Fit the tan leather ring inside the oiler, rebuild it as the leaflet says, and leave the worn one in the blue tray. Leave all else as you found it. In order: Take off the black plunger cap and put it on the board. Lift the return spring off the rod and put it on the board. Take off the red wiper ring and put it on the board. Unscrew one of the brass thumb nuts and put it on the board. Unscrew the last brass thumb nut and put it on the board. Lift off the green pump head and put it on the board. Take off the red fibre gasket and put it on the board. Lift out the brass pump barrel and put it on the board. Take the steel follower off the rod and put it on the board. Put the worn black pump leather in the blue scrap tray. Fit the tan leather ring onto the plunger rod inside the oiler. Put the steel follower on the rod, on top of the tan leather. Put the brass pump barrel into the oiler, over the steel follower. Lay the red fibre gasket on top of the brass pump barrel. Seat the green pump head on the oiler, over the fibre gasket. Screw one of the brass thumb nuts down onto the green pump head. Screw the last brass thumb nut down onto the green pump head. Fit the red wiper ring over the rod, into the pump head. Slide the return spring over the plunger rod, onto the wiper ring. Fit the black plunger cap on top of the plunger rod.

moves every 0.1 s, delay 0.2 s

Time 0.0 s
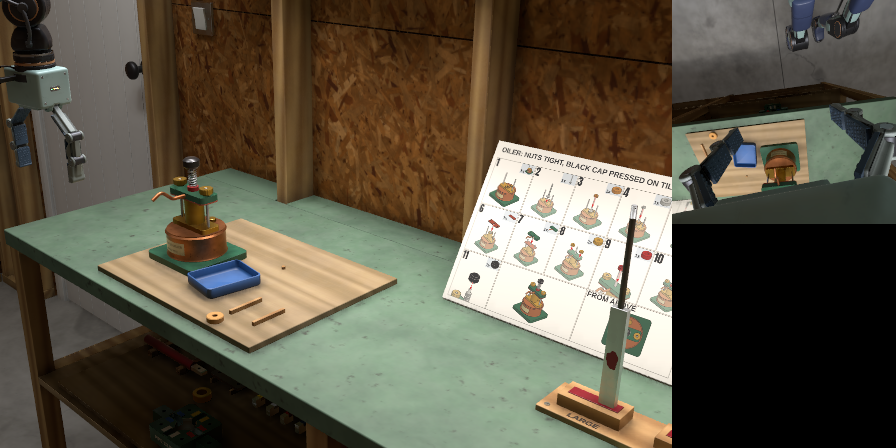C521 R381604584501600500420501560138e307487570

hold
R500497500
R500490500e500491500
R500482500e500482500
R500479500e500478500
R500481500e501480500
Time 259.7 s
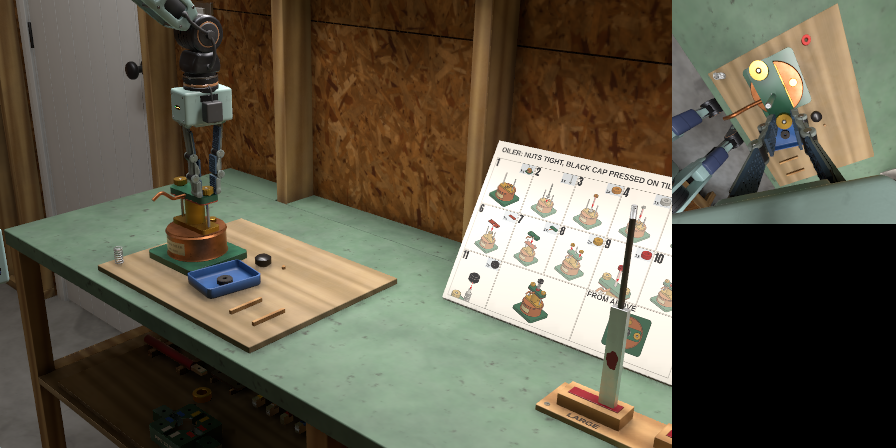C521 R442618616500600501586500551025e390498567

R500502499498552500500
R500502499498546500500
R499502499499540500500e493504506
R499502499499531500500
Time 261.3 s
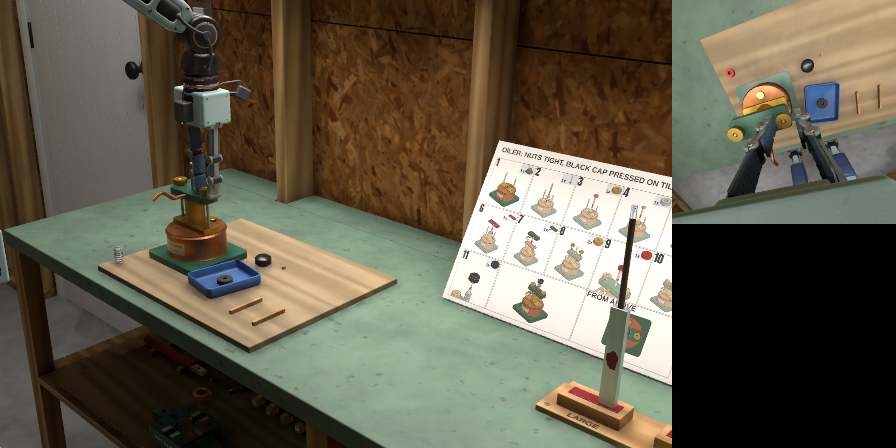C521 R442618616500600500569500428033e380502575

R500490500
R500477500
R500469500
R500471500500498500500
R500479501500492500500
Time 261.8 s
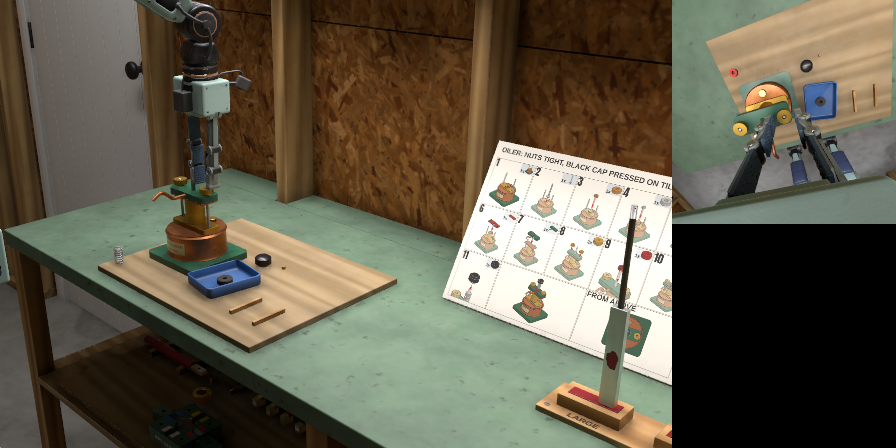C521 R442612616500600500569500428033e379500573

R500486501500483500500
R500491502500468500500
R500492503500455500500
R500493506500450500500
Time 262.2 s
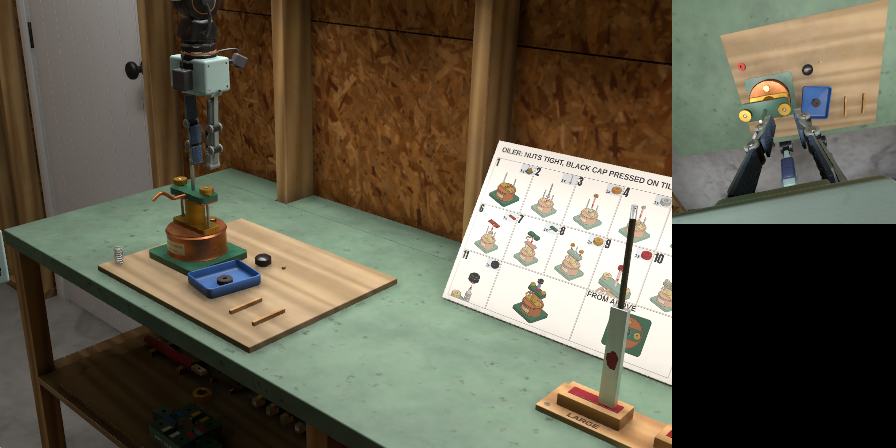C521 R442604616500600500581500442033e378496569

R500494508501449501500
R500496509501447501500
R500497509501447500500
R499498510501447500500
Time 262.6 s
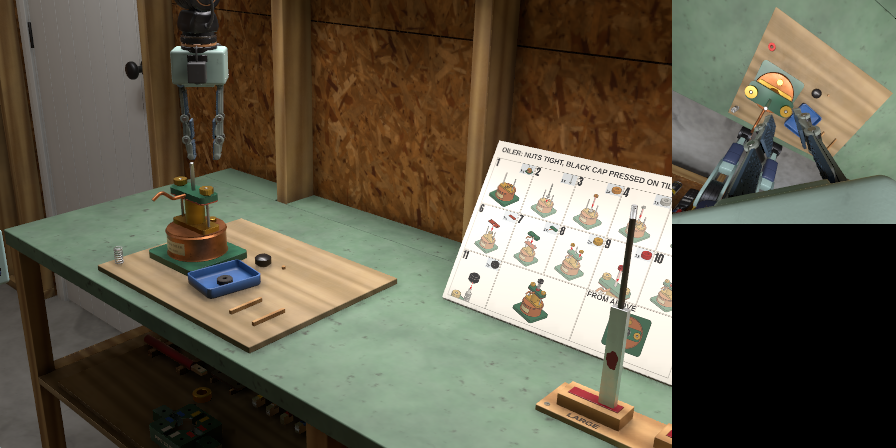C521 R442601618500600500599500513033e382494566

R500499510501447500500
R500500510501448500500
R500500510501448500500
R499500510501447501500
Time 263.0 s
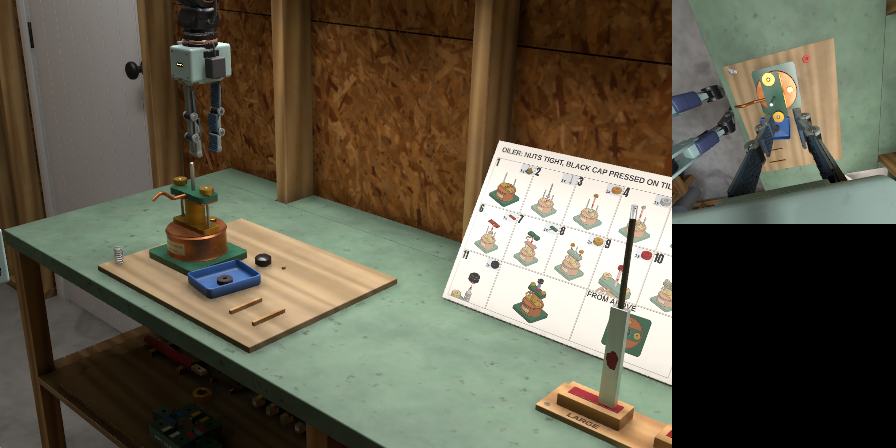C521 R442600623500600500560500580033e387494564

R499501509500447501500
R500502509501448500500
R500502510501448500500
R500502510501447500500
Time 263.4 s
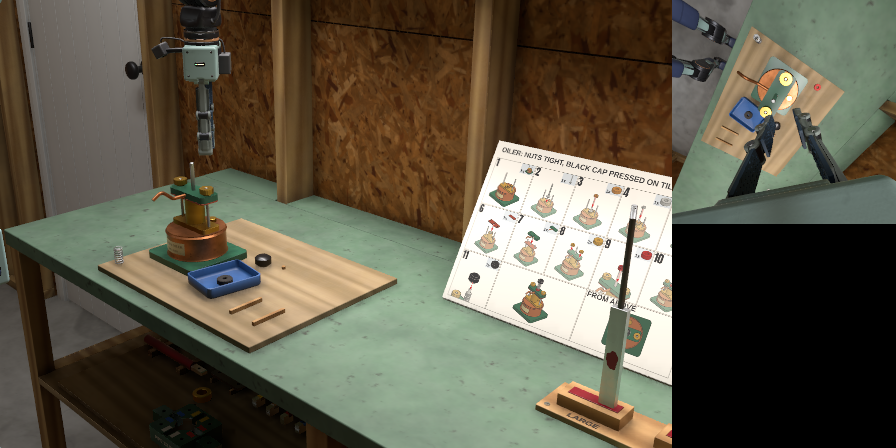C521 R441601627500600500485500599033e392496563

R500503509501449500500
R499503509501448500500
R499503509501448500500
R500504509501448500500
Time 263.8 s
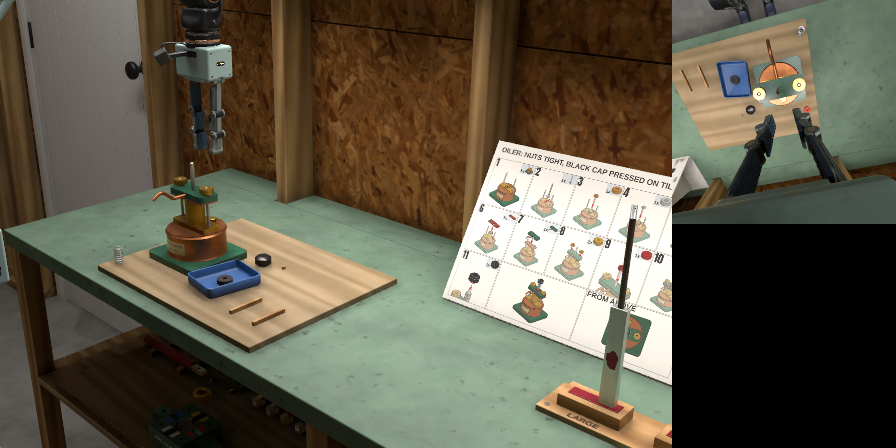C521 R441602631500600500419500559033e397498562

R500505508500448500500
R500504509500448500500
R499504509501448500500
R500505509501455500500
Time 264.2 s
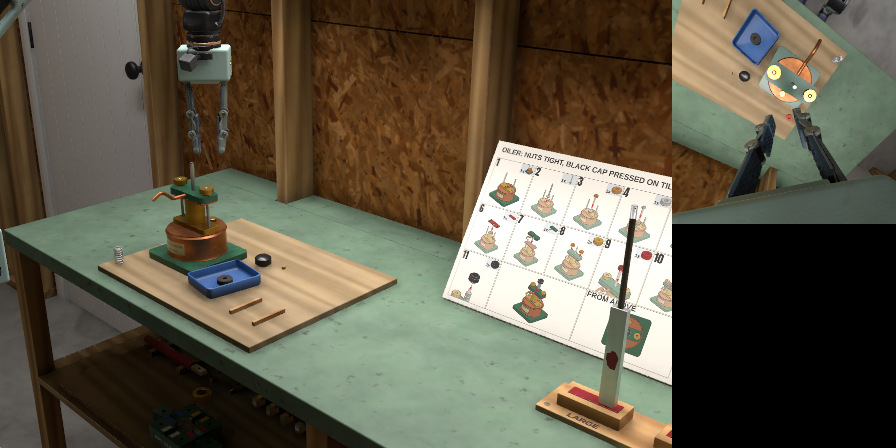C521 R441603635500600500401500485033e403501562

R500506509501465500500
R500508511500480500500
R499512514500492500500
R498524522
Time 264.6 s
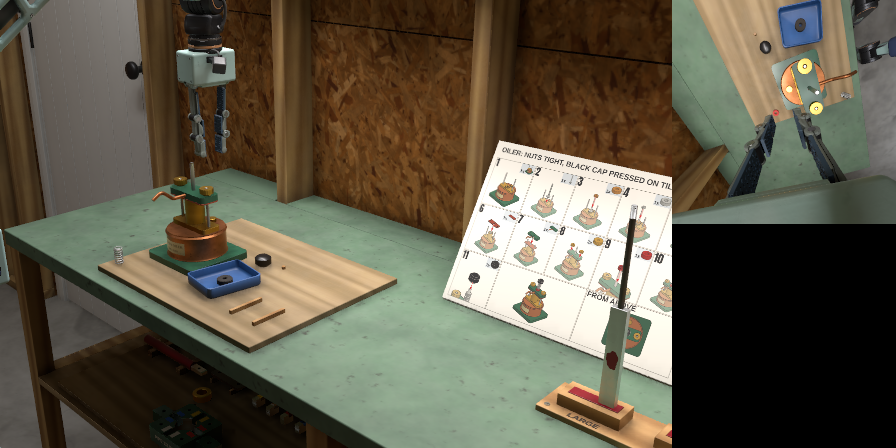C521 R441606639500600500428500431033e407505563

R499537527
R499547527
R499551522
R499553516501500500500
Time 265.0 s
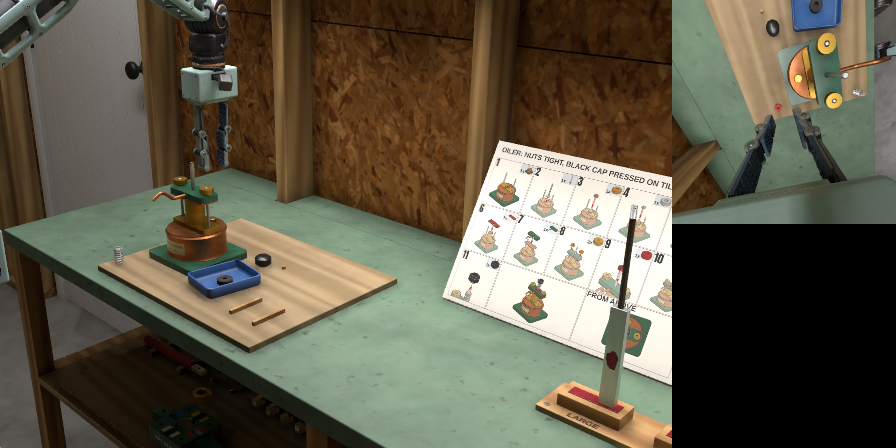C521 R441618648500600499430499428033e409516571

R500552510
R501541505
R500528502
R500515501
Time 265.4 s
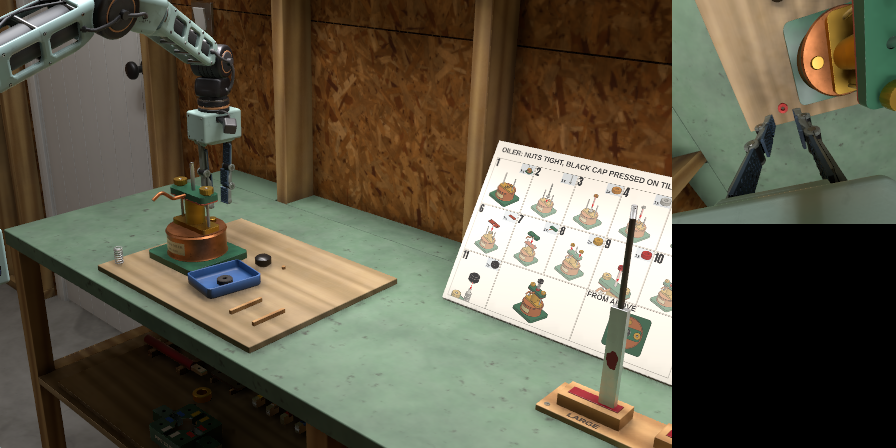C521 R440640654499600499430499428033e411533580

hold
hold
hold
R500510500
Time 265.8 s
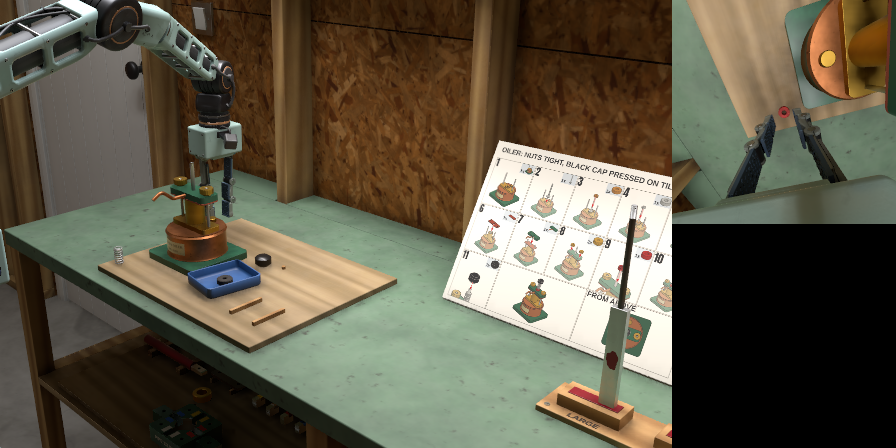C521 R441645655500600500430500428033e411538581

R500520500
R499522499
R500514500
R500507500
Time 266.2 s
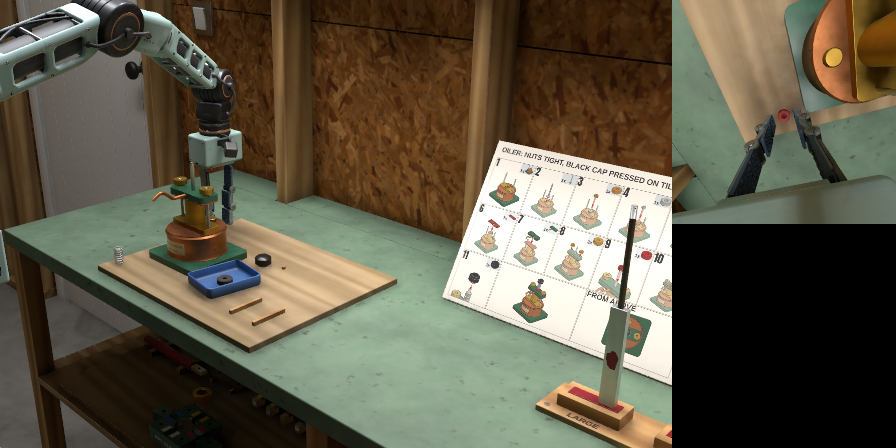C521 R440651655500600500430500428033e411540582

hold
hold
hold
R500500500500500500466
hold
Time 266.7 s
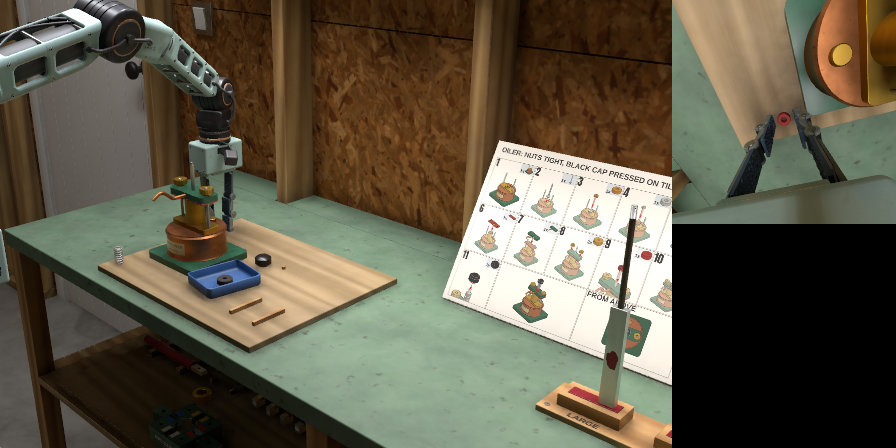C521 R440654655500600500430500428033e412543583

hold
hold
hold
hold
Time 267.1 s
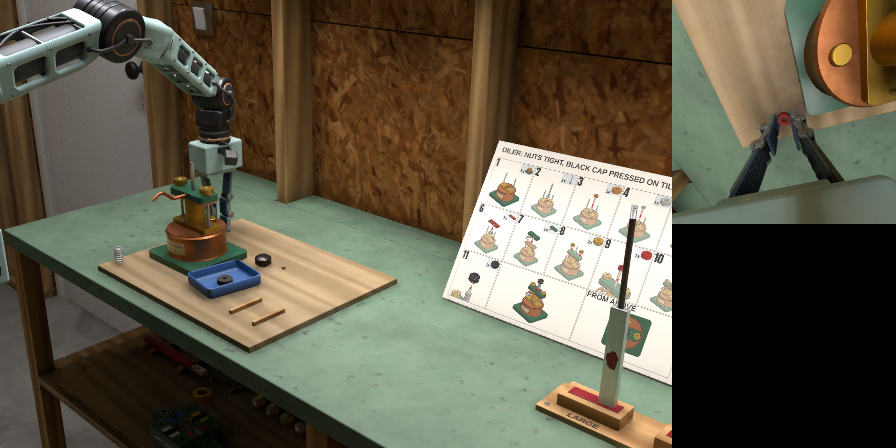C521 R440654655500600500430500428020e412543583

R500493500
R500482500
R500467499
R499456496
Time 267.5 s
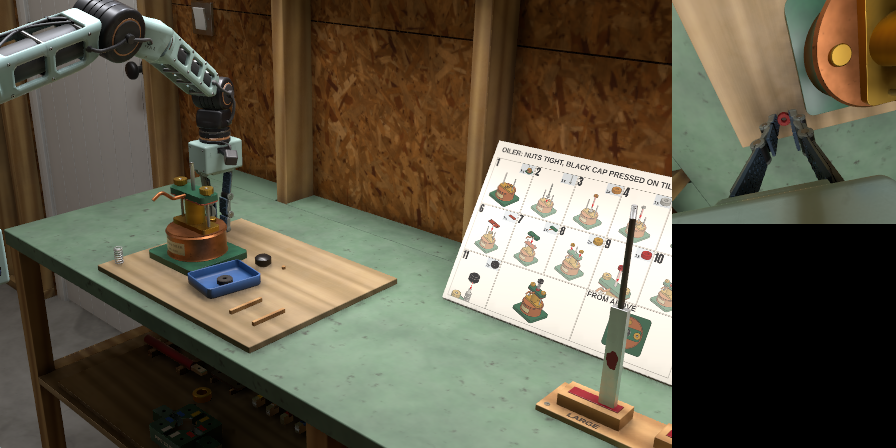C521 R440653655500600500430500428020e411542582

R499448494
R498447490
R498447486
R497451480
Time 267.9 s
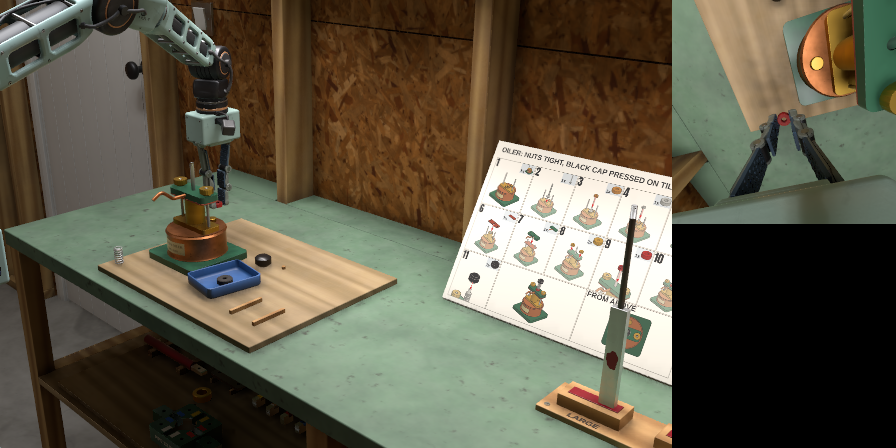C521 R440635653500600501430501428020e410529578

R495454475
R494457468
R493465462
R492474456
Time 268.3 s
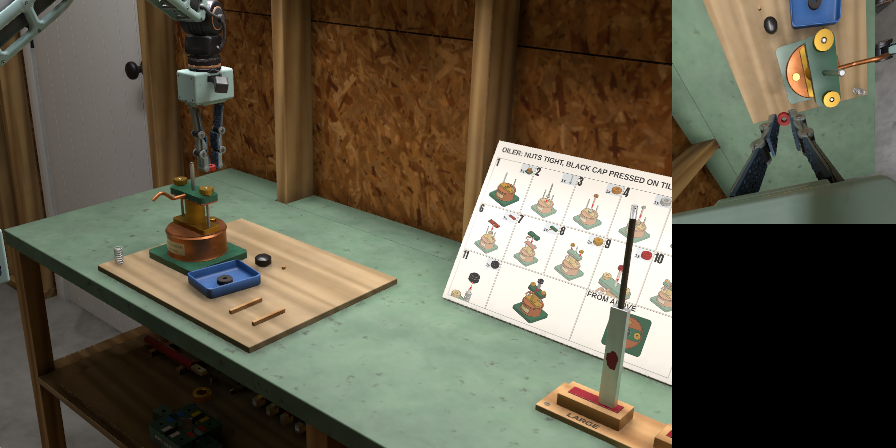C521 R439613645500600501430501429020e408511568

R492485458
R494496468
R497502482
R499503493
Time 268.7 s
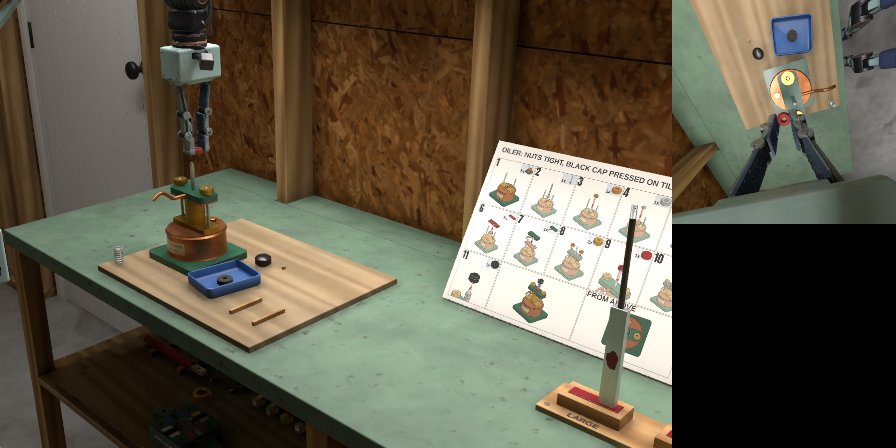C521 R435602628500600501430501429020e403495554

hold
R500501500
R500500500
R500503500
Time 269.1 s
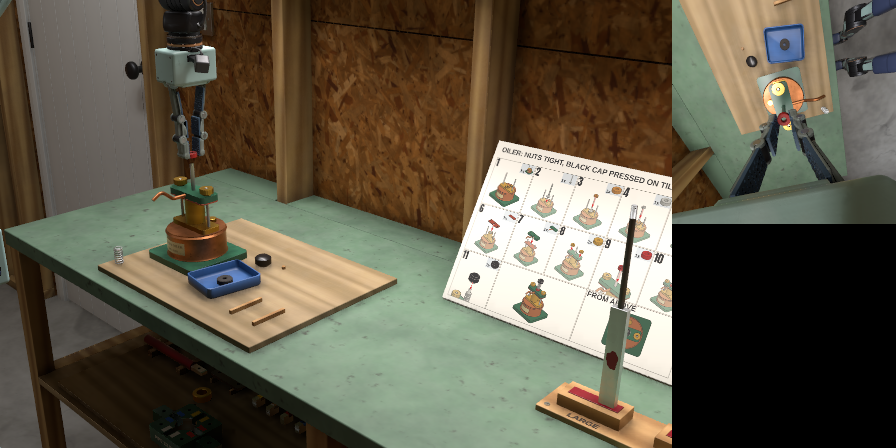C521 R435602623500600500430500429020e402493551

R500508500
R500514500
R500518500
R500523500
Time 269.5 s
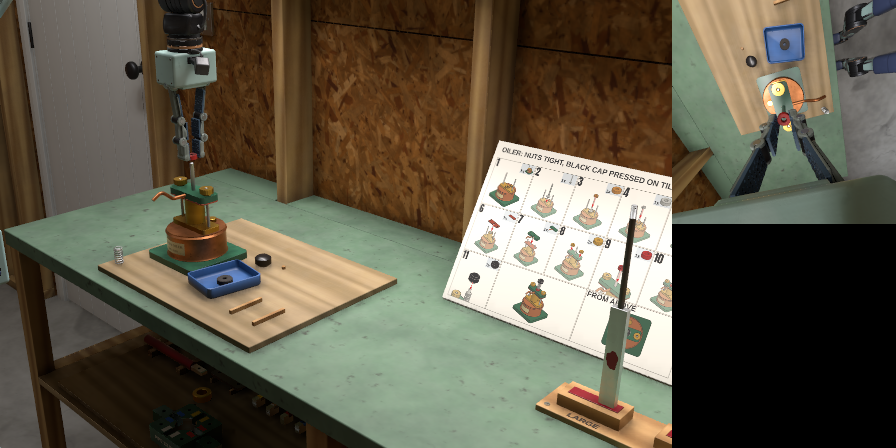C521 R435604623500600500430500429020e403494552

R500528500
R501525500
R500518500
R499510500
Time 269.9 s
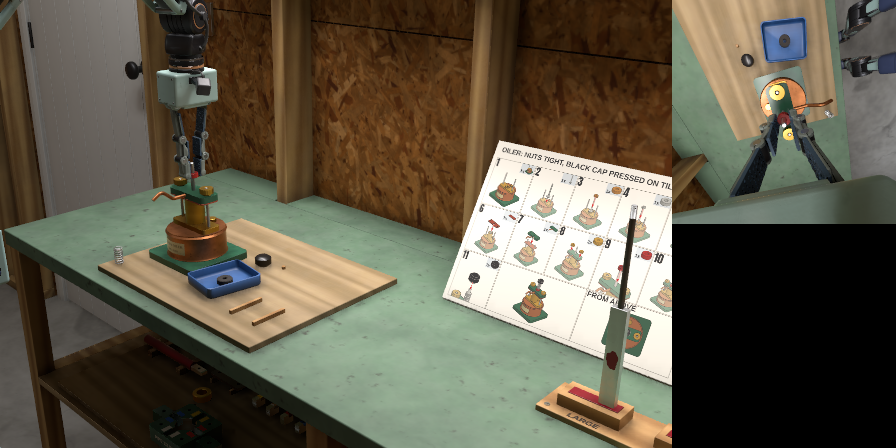C521 R435614623500600500430500429020e405497555

hold
hold
R500501500500500500513
hold
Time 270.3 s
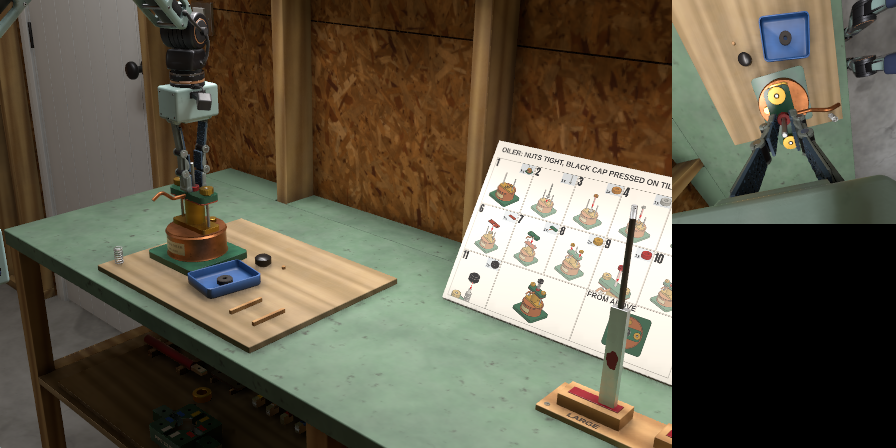C521 R435619623500600500430500429020e407499556

hold
hold
hold
hold
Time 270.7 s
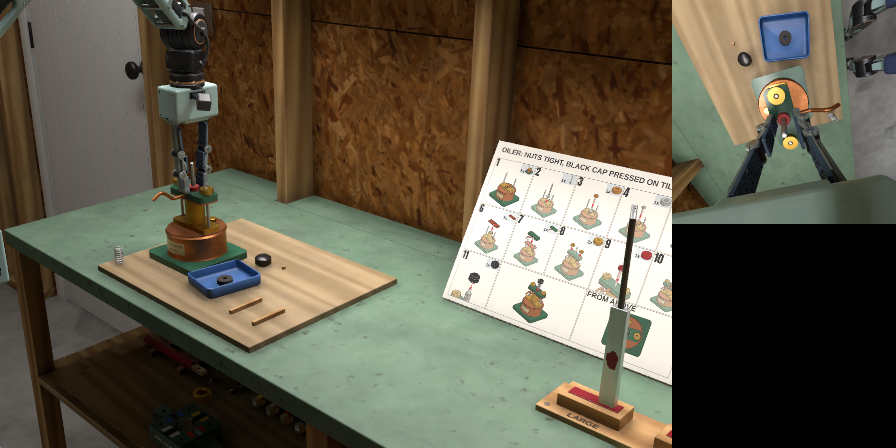C521 R435619623500600500430500429033e406499556

R500488500
R500475500
R500465500
R499463500
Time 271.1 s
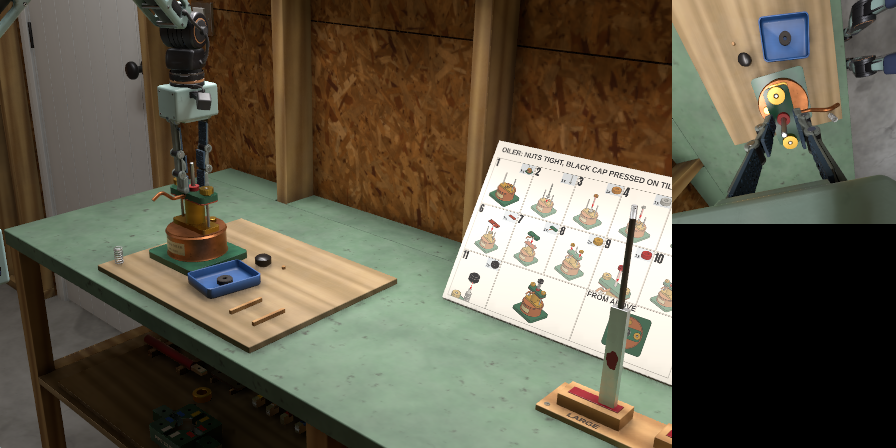C521 R435617623500600500430500429033e406498556

R491471498
R480480496
R466493494
R457502492
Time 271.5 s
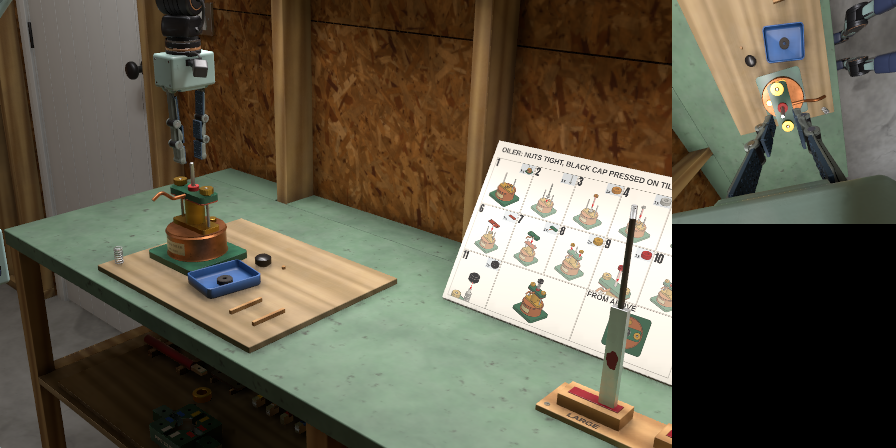C521 R433603623500600501430500429033e402492551

R454513491
R456521491
R462530493
R468535494
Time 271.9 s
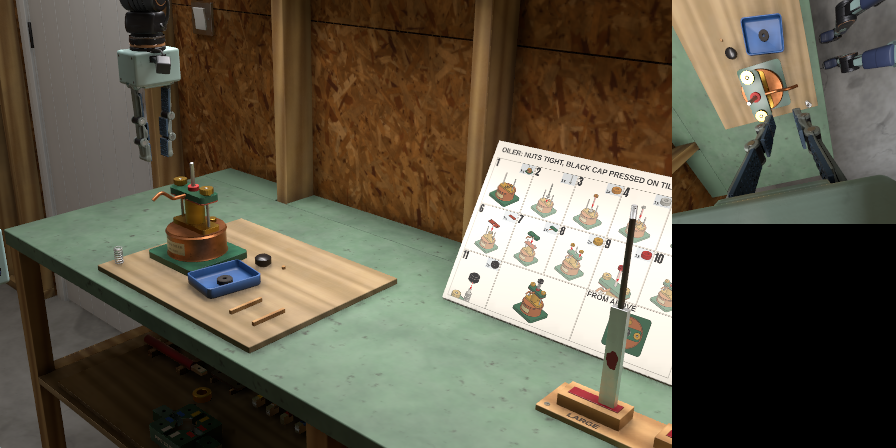C521 R416603619500600501430500429033e394487548

R474542495
R479545496
R486547497
R492544498
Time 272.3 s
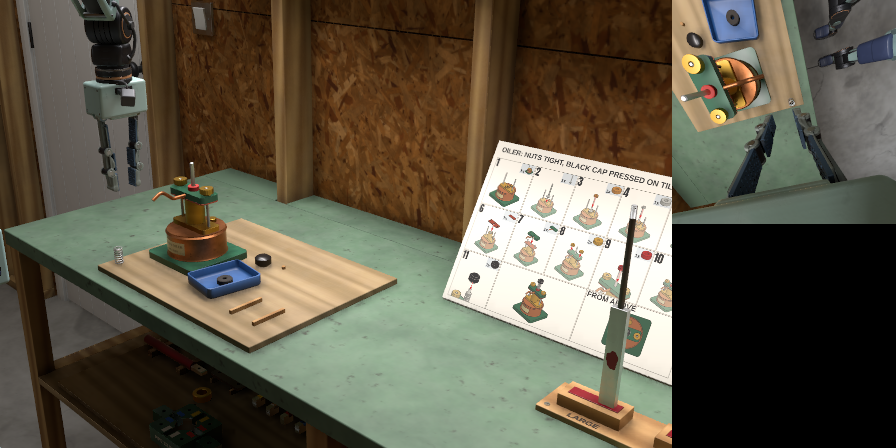C521 R402618617500600500430500429033e391489553

R495535499500500500500
R498524499
R500511500
R500503500
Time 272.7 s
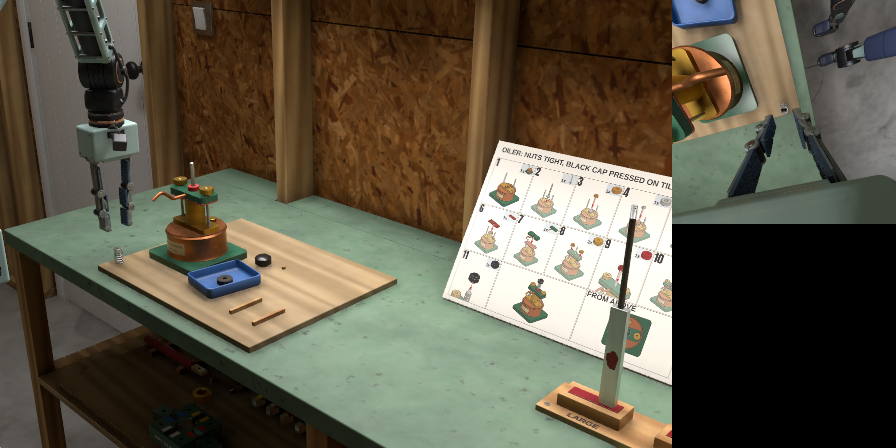C521 R397637616500600500430499429033e393497564

hold
hold
R500508500
R500517500
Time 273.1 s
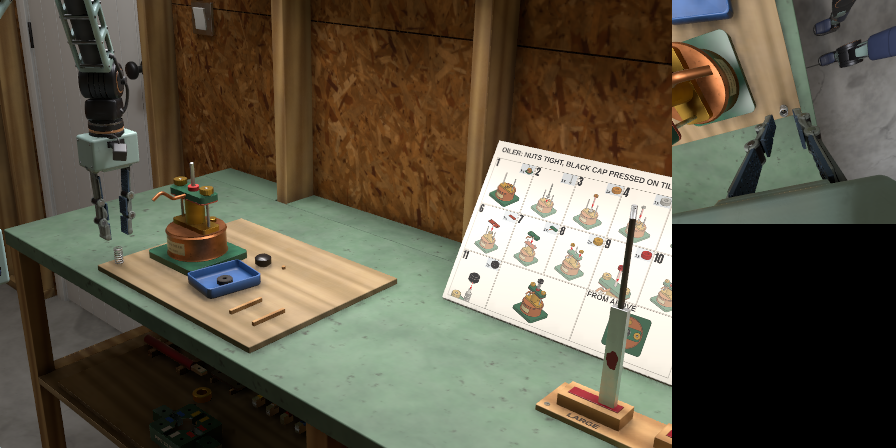C521 R397640616500600500430500429033e394498565

R500523500
R500524500
R500519500
R500512500
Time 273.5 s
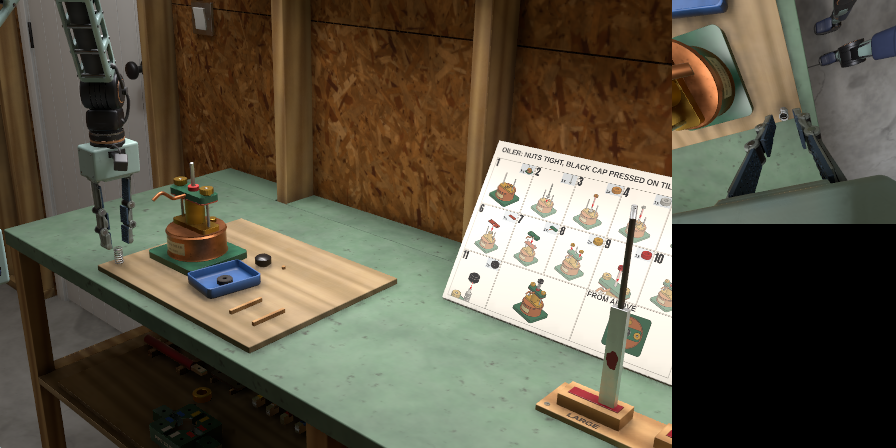C521 R397646616500600500430500428033e394502569

hold
R500501499
hold
R500500500
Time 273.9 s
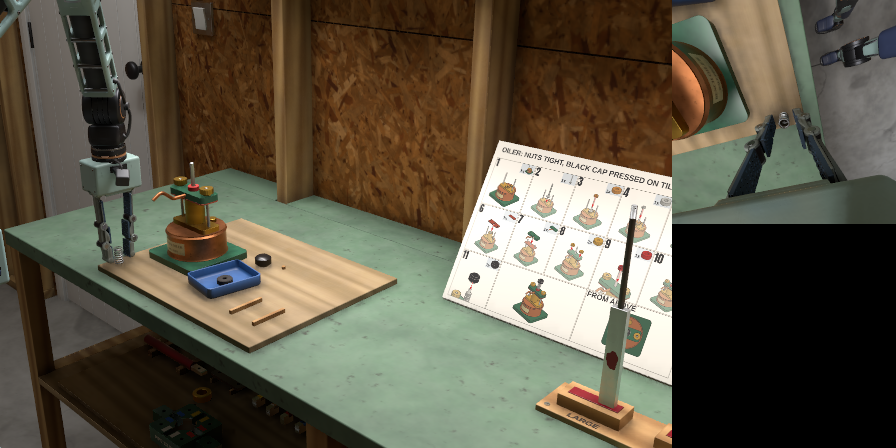C521 R397652616500600500430500428033e395506572

R500500500500500500467
hold
hold
hold
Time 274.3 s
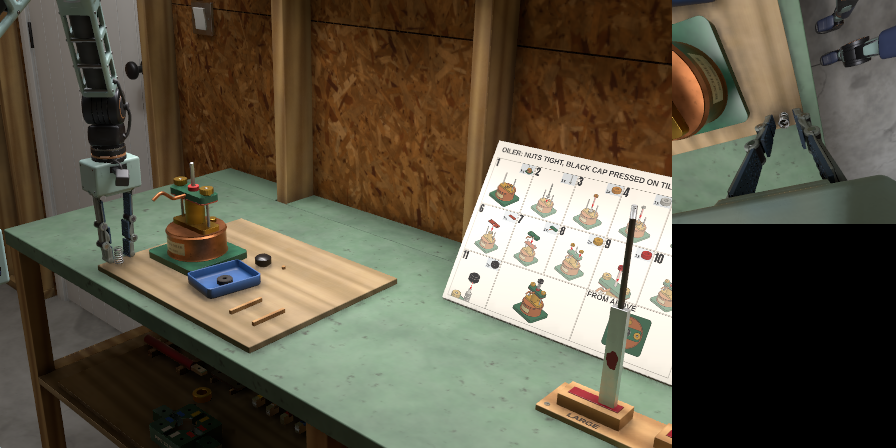C521 R397652616500600500430500428031e395506572

hold
hold
R500498500
R500490500
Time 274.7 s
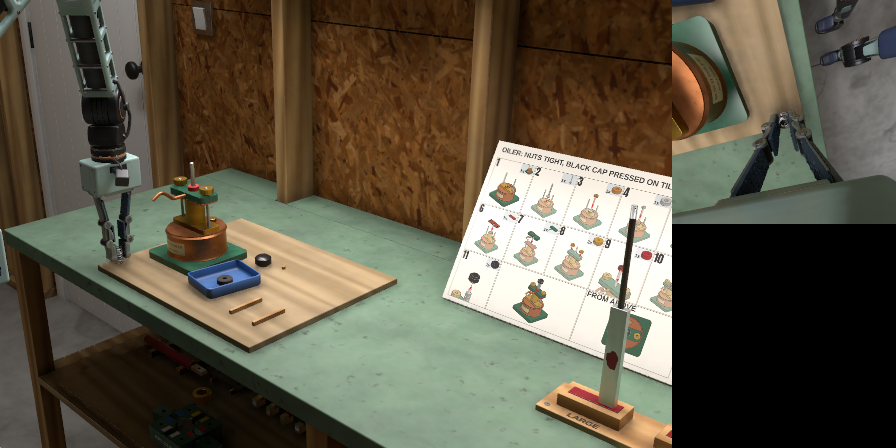C521 R397652616500600500430500428015e395506572

R501479500
R502466501
R504457502
R508453501
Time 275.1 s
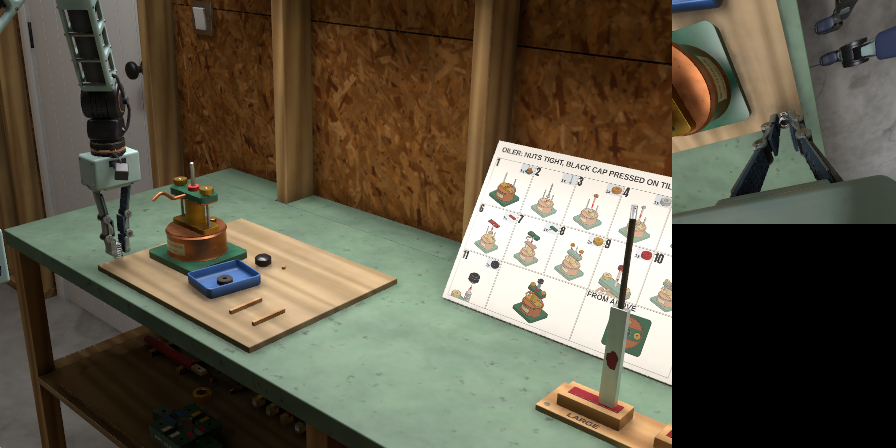C521 R397647616500600500430500429015e395503569

R511453502
R515455503
R520456505
R526459505
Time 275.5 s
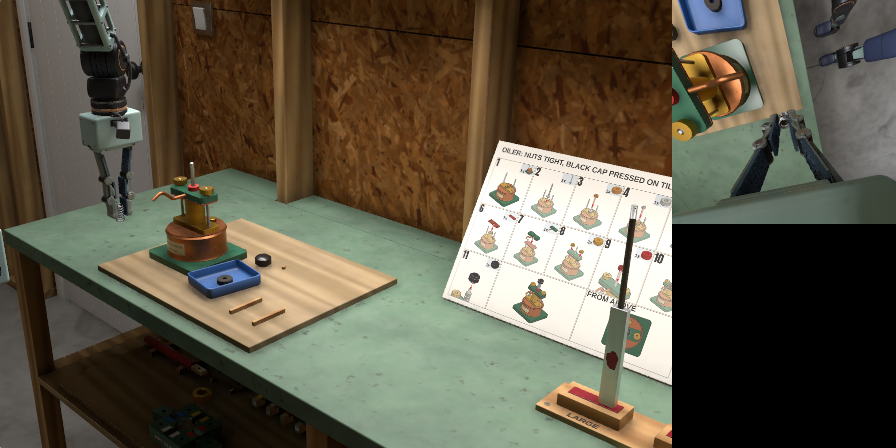C521 R400627616500600501430500429015e393492558

R531462506
R536468507
R540474508
R543481509
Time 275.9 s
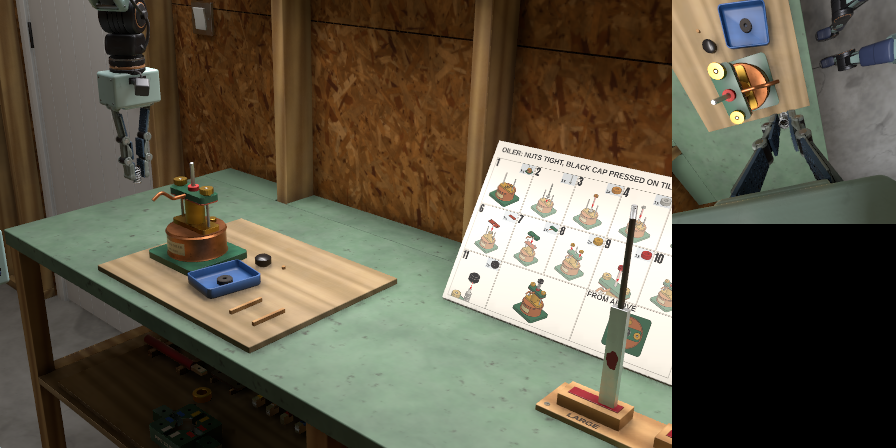C521 R411609618500600500430500429015e393488550

R542488509
R533495507
R522499504
R511501501
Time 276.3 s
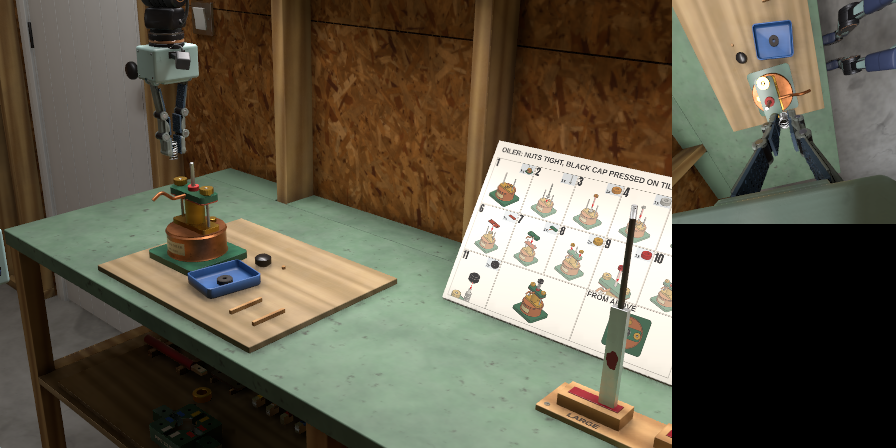C521 R429600622499600500430499429015e400491550

R504500501
hold
hold
R499506500
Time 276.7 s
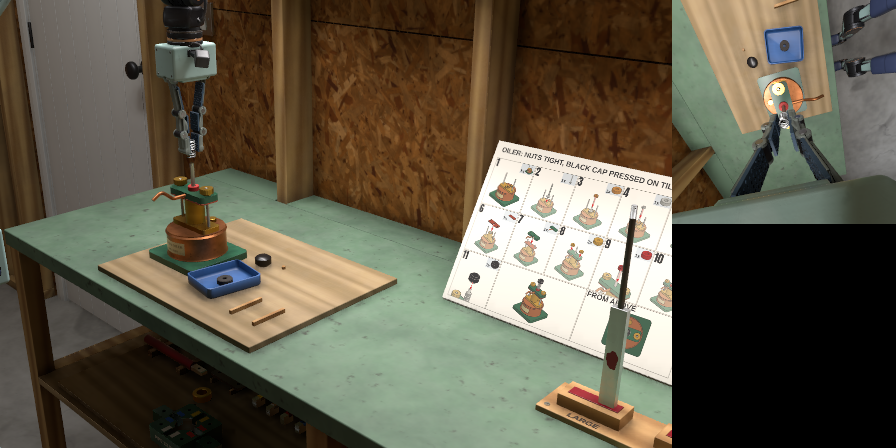C521 R435600623500600500430500429015e402493550

R499511500
R500515500
R500517500
R500521500
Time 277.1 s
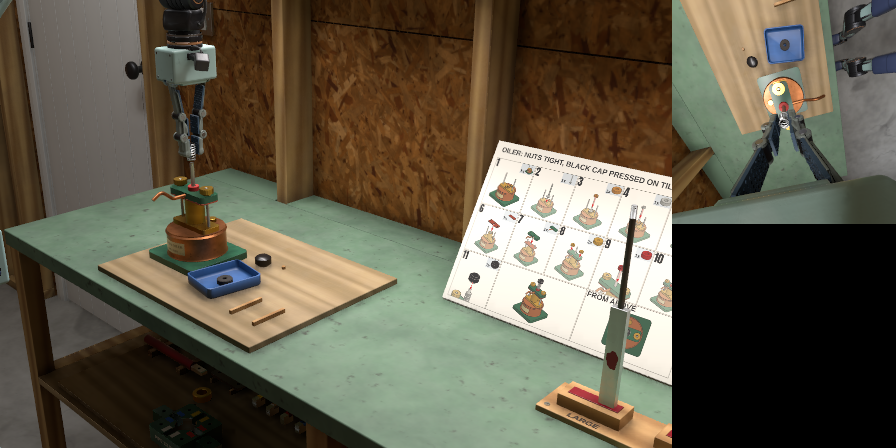C521 R435602623500600500430500429015e403493551

R500524500
R500520500
R500513500
hold
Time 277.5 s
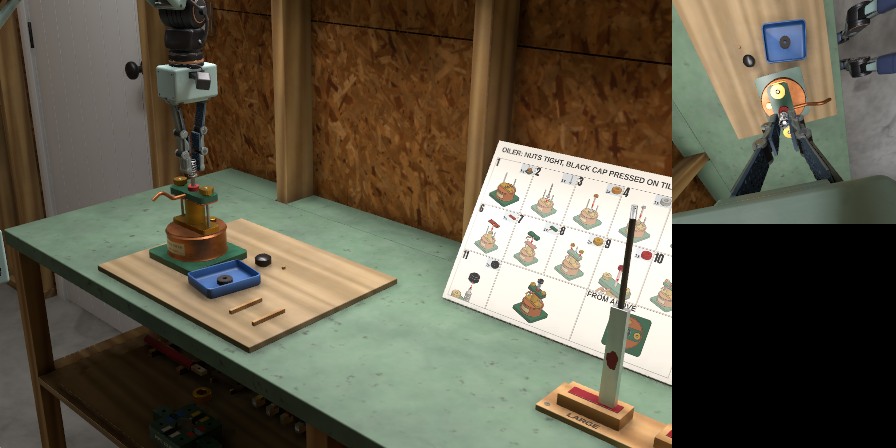C521 R435611623500600499430499429015e405497554

R500501500
hold
hold
R500501500500500500527
hold
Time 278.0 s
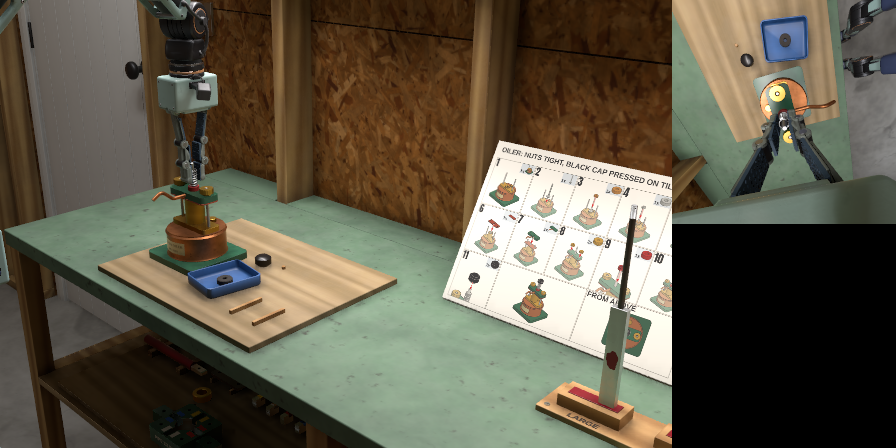C521 R435614623500600500430500429015e406498555

hold
hold
hold
hold
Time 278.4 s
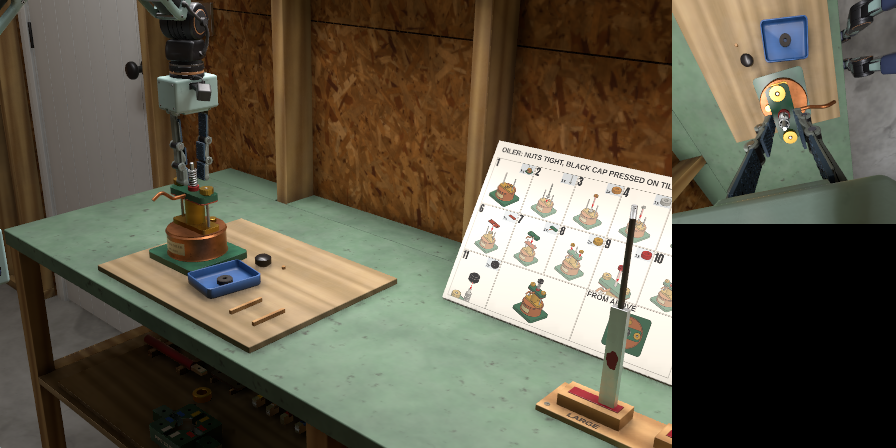C521 R435615623500600500430500429041e406498555

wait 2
R500491500
R500482500
R500475500
R502474499
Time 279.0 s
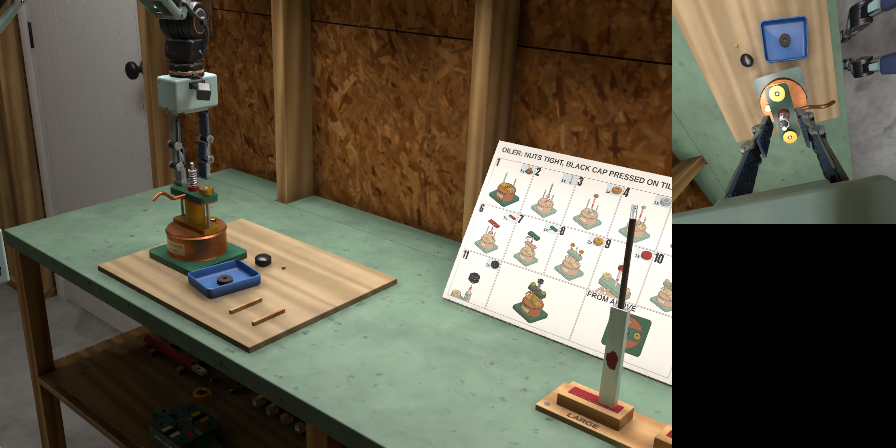C521 R435613623500600500430500429042e405497554

R510477497
R519482494
R532494491
R541506488
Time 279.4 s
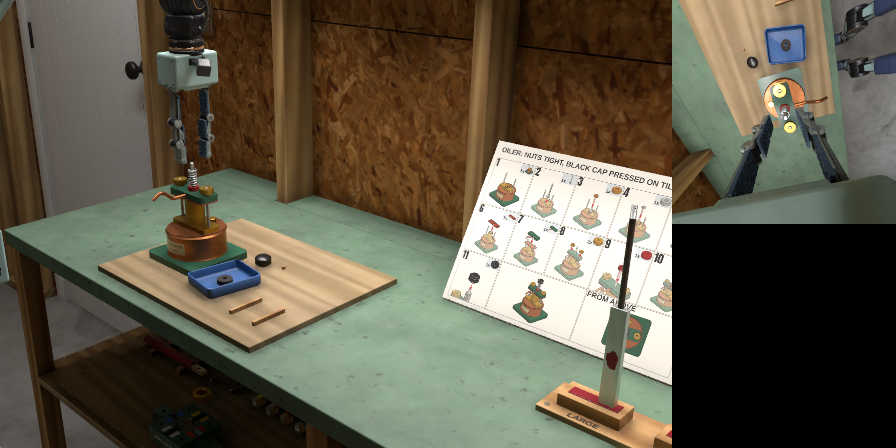C521 R436603622500600500430500429042e403494551

R543518487
R540527488501500500500
R533534490
R528541491
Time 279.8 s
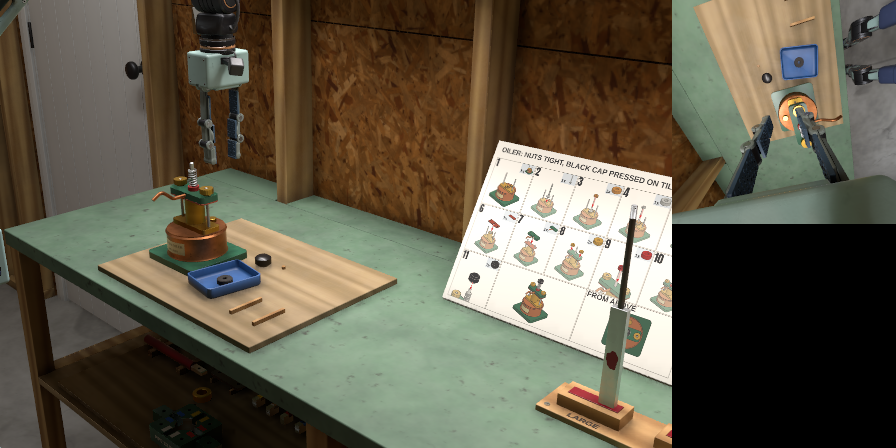C521 R452604618500600499430499429042e411498550

R521544494
R515545496
R511548496
R507546497
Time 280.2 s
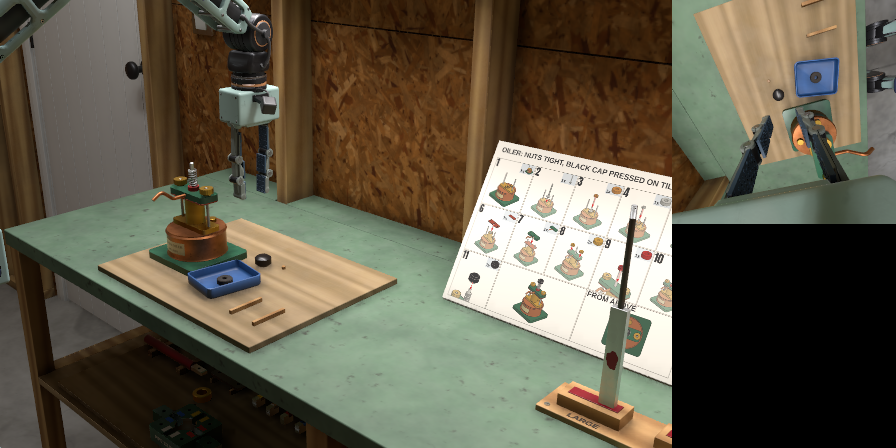C521 R464621614499600500430499428042e420508552

R503536499
R501524501
R501511500
hold
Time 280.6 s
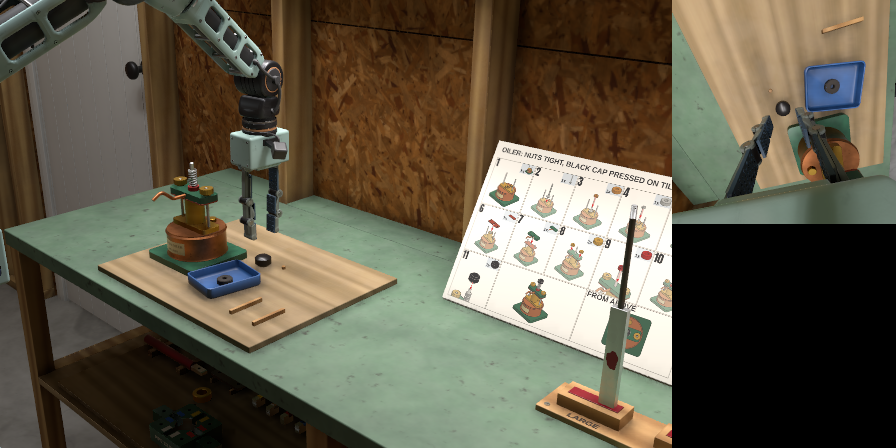C521 R468640613499600500430499428042e426518555

R500500500
hold
R500501500
R500508500
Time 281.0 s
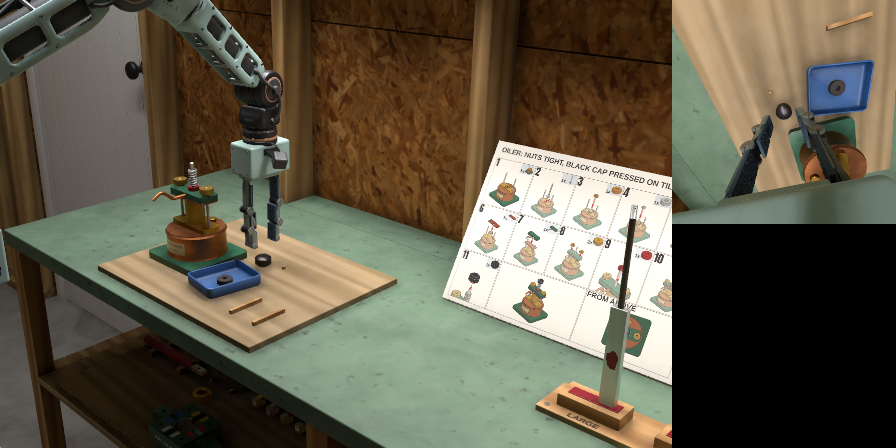C521 R468643613500600500430500428042e426520556

R500515500
R500520500
R499520500
R499517500
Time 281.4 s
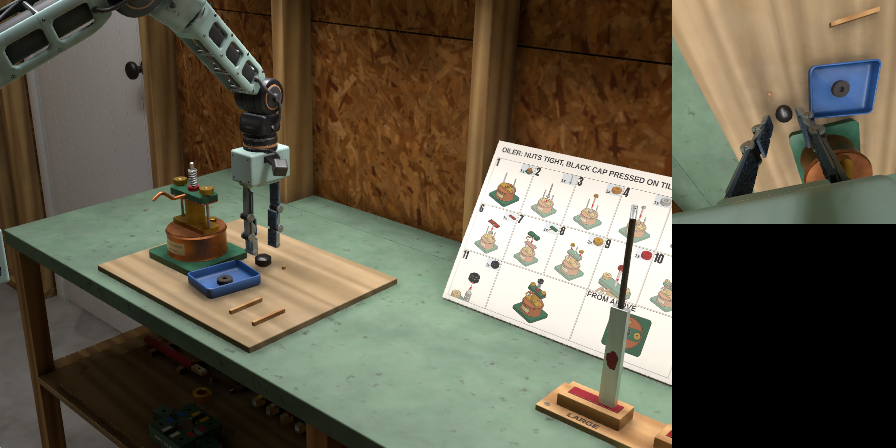C521 R468647613500600500430500428042e427522557

R500511501
R500505500
hold
hold
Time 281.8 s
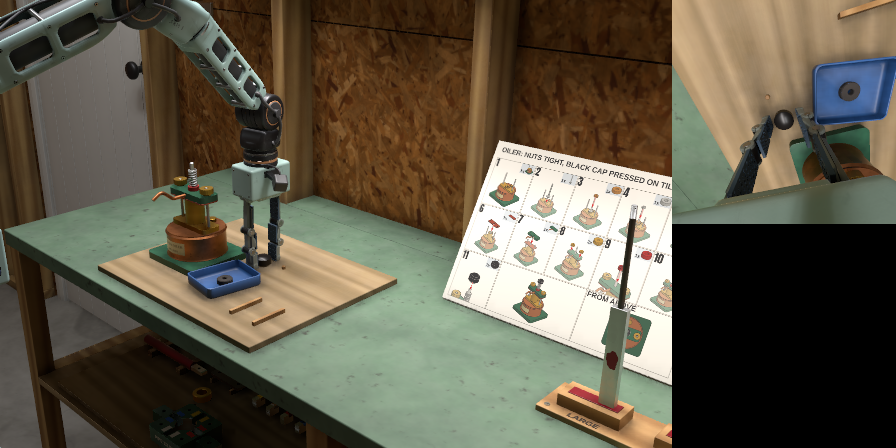C521 R468653613500600500430500428042e429527558

hold
R500500500500500500460
R500500500500500500460
R500500500500500500460
R500500500500500500467
